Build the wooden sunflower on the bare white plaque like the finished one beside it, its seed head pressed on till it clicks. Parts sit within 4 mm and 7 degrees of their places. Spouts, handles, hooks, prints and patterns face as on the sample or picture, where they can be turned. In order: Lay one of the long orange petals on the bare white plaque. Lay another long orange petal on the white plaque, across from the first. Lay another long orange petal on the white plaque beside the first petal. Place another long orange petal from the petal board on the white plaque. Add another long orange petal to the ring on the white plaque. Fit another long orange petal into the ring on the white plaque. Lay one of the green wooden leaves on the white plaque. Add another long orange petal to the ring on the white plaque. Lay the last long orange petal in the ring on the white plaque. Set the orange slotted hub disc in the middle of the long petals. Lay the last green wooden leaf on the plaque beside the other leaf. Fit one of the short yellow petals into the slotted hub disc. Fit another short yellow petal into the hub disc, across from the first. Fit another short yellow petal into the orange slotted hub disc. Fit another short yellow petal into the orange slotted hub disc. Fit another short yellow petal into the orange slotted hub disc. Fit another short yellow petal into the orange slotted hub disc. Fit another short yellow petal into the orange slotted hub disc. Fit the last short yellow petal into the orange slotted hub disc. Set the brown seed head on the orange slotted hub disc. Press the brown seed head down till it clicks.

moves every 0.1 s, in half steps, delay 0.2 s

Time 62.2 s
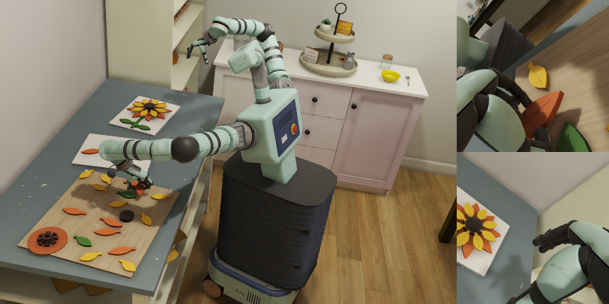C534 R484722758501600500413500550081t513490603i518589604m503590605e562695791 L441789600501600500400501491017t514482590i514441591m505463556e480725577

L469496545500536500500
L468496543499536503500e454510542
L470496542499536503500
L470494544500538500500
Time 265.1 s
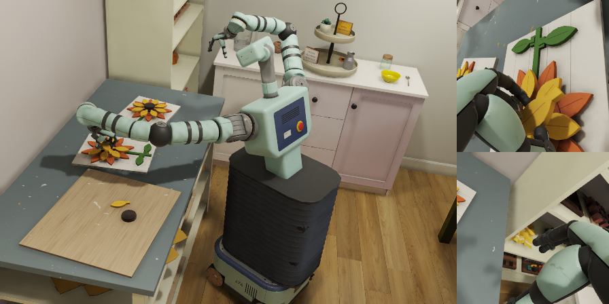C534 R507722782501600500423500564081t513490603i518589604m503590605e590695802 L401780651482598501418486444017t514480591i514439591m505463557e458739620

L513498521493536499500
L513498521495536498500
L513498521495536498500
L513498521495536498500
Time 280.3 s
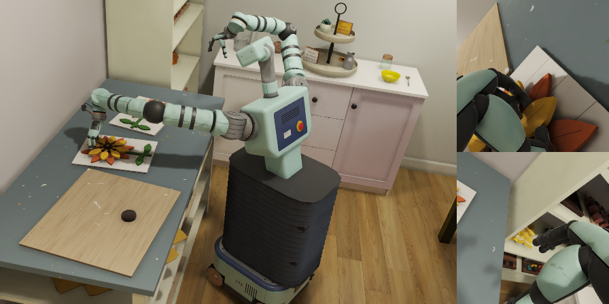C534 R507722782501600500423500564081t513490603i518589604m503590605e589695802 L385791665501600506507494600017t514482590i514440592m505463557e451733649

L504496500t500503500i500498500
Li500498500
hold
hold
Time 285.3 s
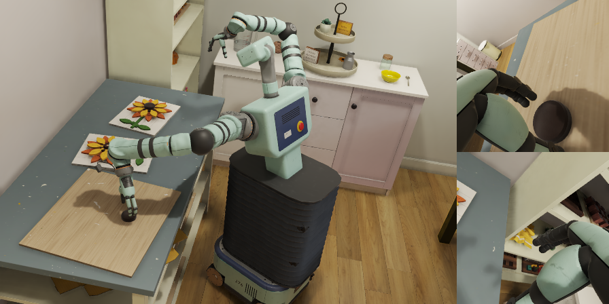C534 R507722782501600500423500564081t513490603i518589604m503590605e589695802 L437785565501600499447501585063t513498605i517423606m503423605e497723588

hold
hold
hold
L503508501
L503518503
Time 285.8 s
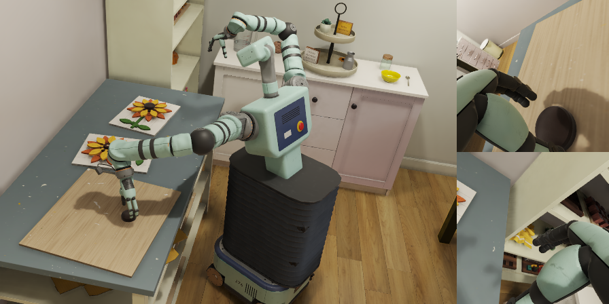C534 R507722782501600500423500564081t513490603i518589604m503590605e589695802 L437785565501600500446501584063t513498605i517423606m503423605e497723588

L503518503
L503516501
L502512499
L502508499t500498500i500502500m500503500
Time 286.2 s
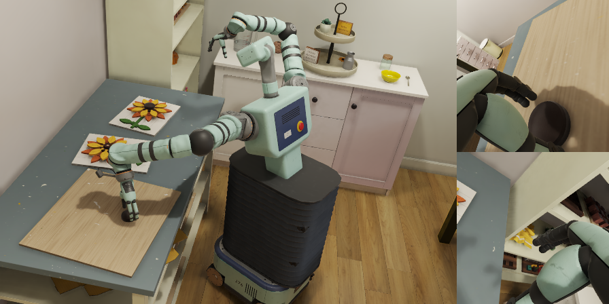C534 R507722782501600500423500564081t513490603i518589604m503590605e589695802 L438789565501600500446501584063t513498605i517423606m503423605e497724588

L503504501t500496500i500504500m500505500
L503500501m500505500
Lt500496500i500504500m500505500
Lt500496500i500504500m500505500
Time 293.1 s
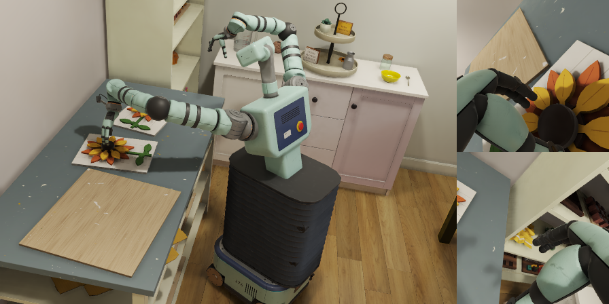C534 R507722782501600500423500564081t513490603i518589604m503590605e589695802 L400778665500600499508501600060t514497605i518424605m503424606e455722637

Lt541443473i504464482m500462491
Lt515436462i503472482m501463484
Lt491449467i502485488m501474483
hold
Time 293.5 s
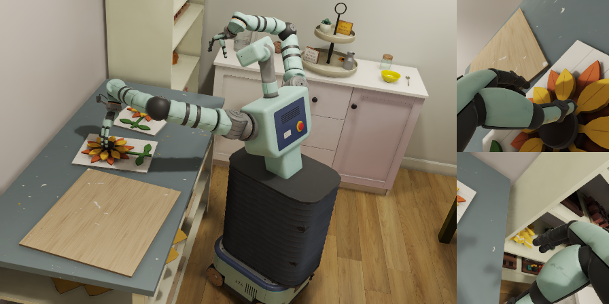C534 R507722782501600500423500564081t513490603i518589604m503590605e589695802 L400778665500600499508501600042t565442581i521388590m503386598e455722637

Lt490491495i499501501m500495496
Lt496504505i495519515m499513509
Lt495517510i492546523m499559516
Lt487529510i494565517m501584489
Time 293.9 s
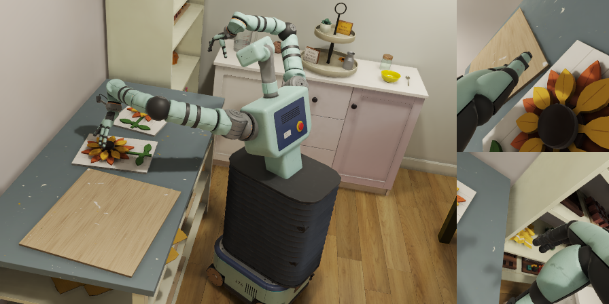C534 R507722782501600500423500564081t513490603i518589604m503590605e589695802 L400778665500600499508501600023t550415563i521384587m504373588e455722637

Lt476536502i498556505m502568465
Lt476531495i500533497
Lt482522494i500513497m501507482
Lt492510498i500506498m500502494
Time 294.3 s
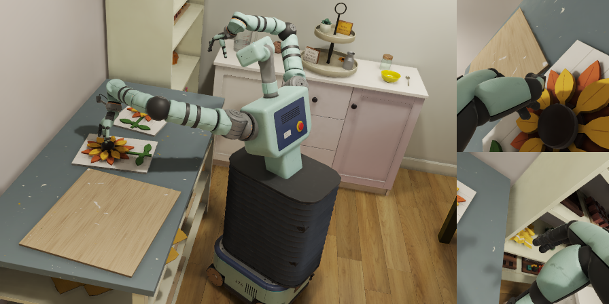C534 R507722782501600500423500564081t513490603i518589604m503590605e589695802 L400778665500600499508501600000t532446573i514451607m505460576e455722637

Lt496504499i500503500m500501495
L503500501t498502499
L503510501i500499500
L504514499t499501499i500501500
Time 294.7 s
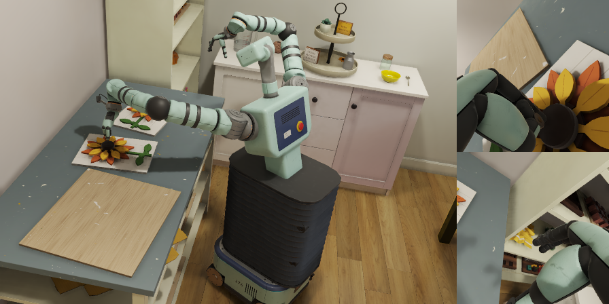C534 R507722782501600500423500564081t513490603i518589604m503590605e589695802 L400778665500600499508501600000t519462568i514459605m505464563e455722637

L504512499i500499500
L502512499i500499500
L503510501i500499500
L503514501i500500501
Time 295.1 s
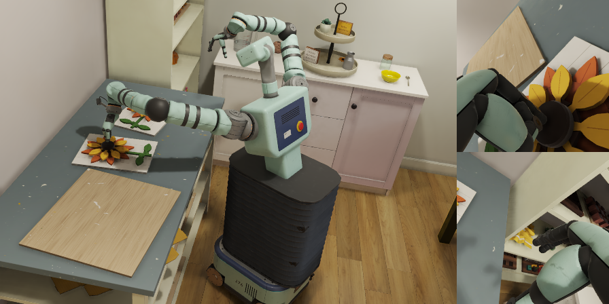C534 R507722782501600500423500564081t513490603i518589604m503590605e589695802 L400781664500600499508501600000t518463567i515460604m505464562e455724637

L501518502
L501522502i500501500
L501526502i499498501
L501530502
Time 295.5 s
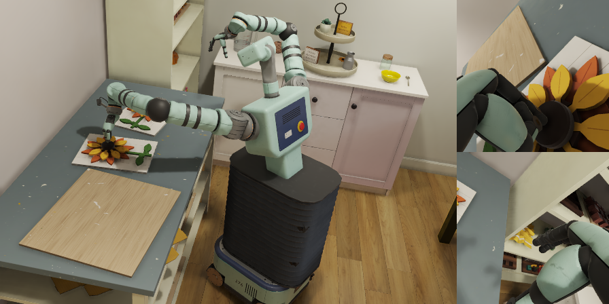C534 R508722782500600500423500564081t513490603i518589604m503590605e589695802 L400782664499600499507501600000t518463567i515462604m505464562e454724638

L501532502
Li500498501
L501532502i499496501
R493500499 L496504500500500500500
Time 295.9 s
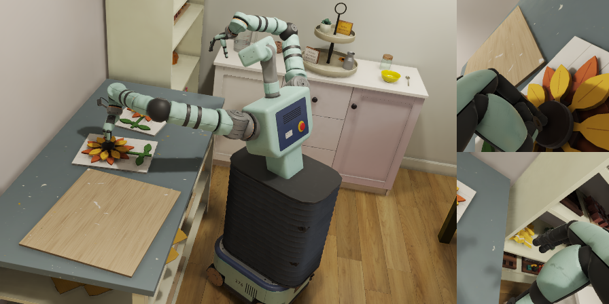C534 R508722782500600500423500564081t513490603i518589604m503590605e589695802 L400782664498600499507501600000t518463567i515462604m505464562e454725638

Li499498501
Li499498501
L501504497i499497501
Li499496501
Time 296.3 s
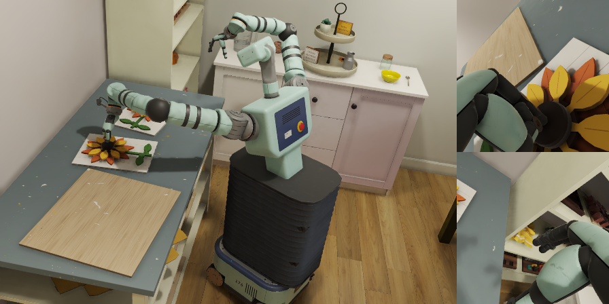C534 R507722783501600500423501564081t513490603i518589604m503590605e589695802 L399782665497600498507502600000t518463567i515461604m505464562e455724638

L501502497i499495501
hold
L502498499
hold
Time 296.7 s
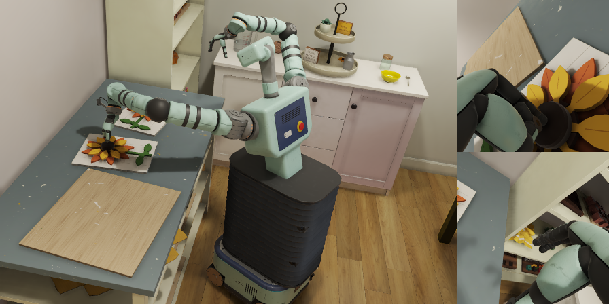C534 R507722783501600500423500564081t513490603i518589604m503590605e589695802 L399782664498600499508501600000t518463567i515462604m505464562e455724637

L504496499i499494502
L506494498
L506490500i499494502
L506480500
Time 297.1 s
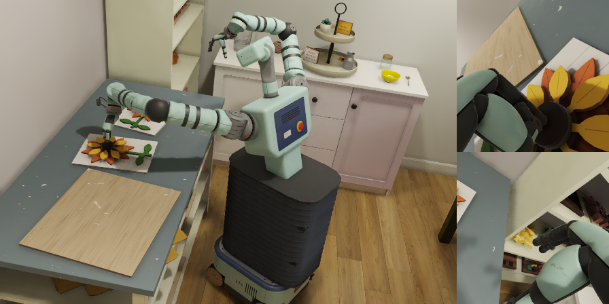C534 R507722782501600500423500564081t513490603i518589604m503590605e589695802 L399782664498600499508501600000t518463567i514460605m505464562e455724637

L504476500i500502499
L503484501i501504499
L502492499
hold
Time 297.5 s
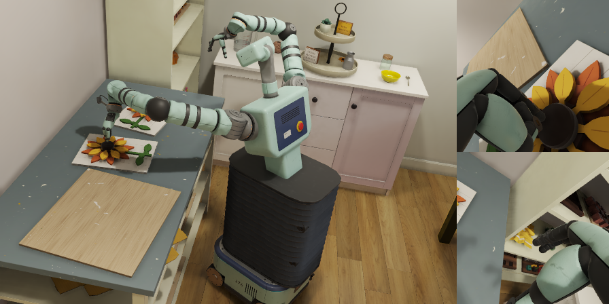C534 R507722782501600500423500564081t513490603i518589604m503590605e589695802 L400778664498600499508501600000t518463567i514458605m505464562e455722637

hold
L509488501i500501500
L516478502
L523464504e506476504
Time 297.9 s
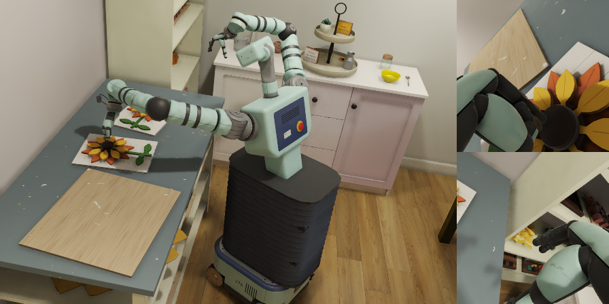C534 R507722782501600500423500564081t513490603i518589604m503590605e589695802 L400777664498600499508501600000t518463567i515459605m505464562e456722636

L529454503e510464504
L535444505e515460500
L536440505
L534446504
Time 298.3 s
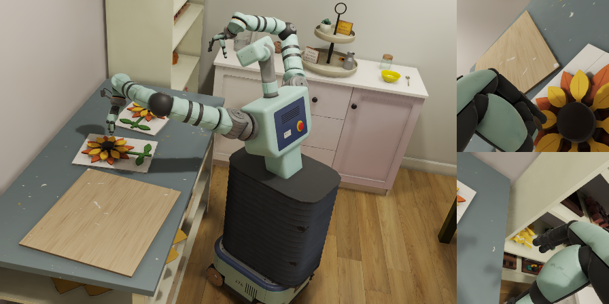C534 R507722782501600500423500564081t513490603i518589604m503590605e590695802 L406768665497600499508501600000t518463567i515460605m505464562e459714635

L527458504
L519468503499500498500
L513478501e504484511
Le504488509
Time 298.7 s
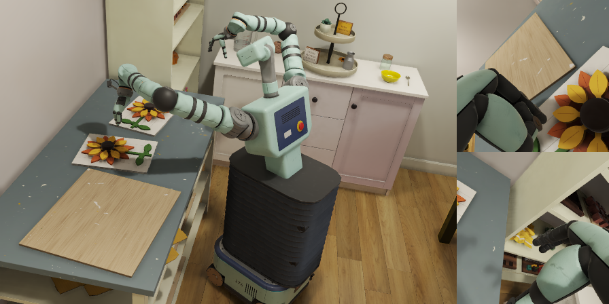C534 R507722782501600500423500564081t513490603i518589604m503590605e589695802 L411759666498600499508501600000t518463567i515460605m505464562e462709633

hold
hold
hold
hold
hold
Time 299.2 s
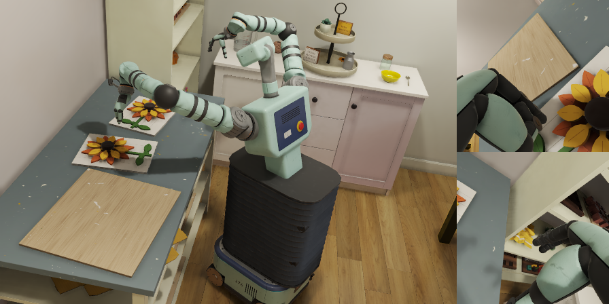C534 R507722782501600500423500564081t513490603i518589604m503590605e589695802 L412758666498600499508501600000t518463567i515460605m505464562e462707633

Lt500500507i499493502m500500504
Lt498507525i499477504m500498517
Lt496528535i501464502m499481535
Lt496543528i502461498m498453537
Lt497538512i504473496m499455523
Lt499524500i503484496m500466506
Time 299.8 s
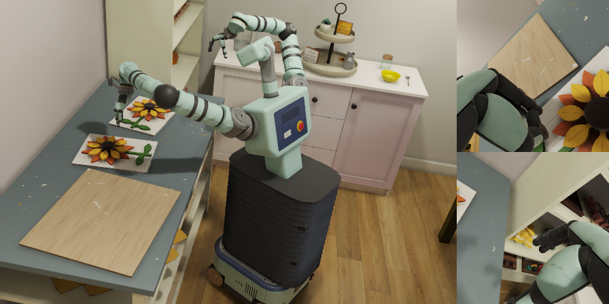C534 R507722782501600500423500564081t513490603i518589604m503590605e589695802 L412758666498600499508501600021t515477599i514433608m504455591e462707633

Lt500511498m500484500
Lt500505499
hold
hold
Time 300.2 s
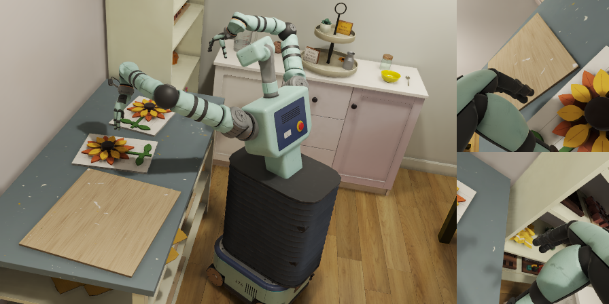C534 R507722782501600500423500564081t513490603i518589604m503590605e589695802 L412758666498600499508501600080t513510603i517414605m503411605e462707633

hold
hold
hold
hold
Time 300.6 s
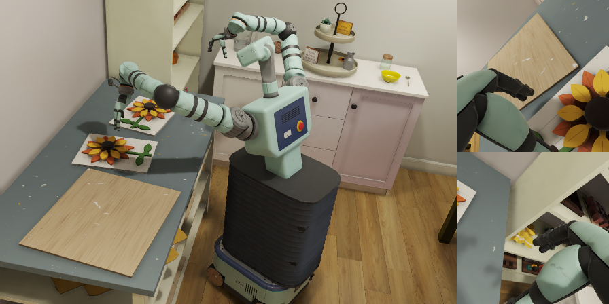C534 R507722782501600500423500564081t513490603i518589604m503590605e589695802 L412758666498600499508501600080t513510603i517414605m503410605e462707633

hold
hold
hold
hold
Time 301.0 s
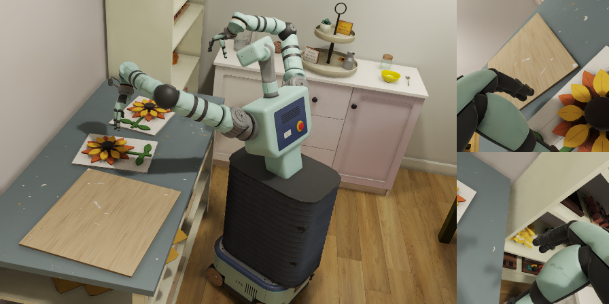C534 R507722782501600500423500564081t513490603i518589604m503590605e589695802 L412758666498600499508501600080t513510603i517414605m503410605e462707633

done
